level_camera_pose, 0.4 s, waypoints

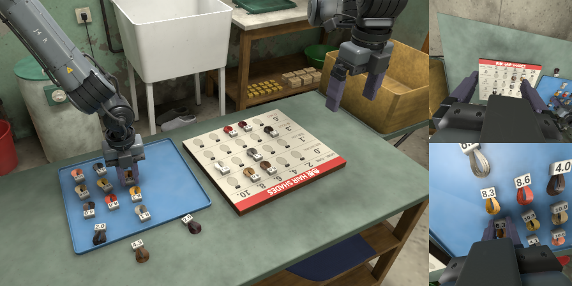R -219 642 652, 0 100 0, -95 0 -32, 24. L 293 379 629, 0 100 0, -90 0 -45, 94. Base. Camera 1461, 1 62 78, 100 -1 0
R445661413500600500405500468024 L573595407500600500410500455094 B500500500

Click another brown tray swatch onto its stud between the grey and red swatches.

R445658413500600500405500468000
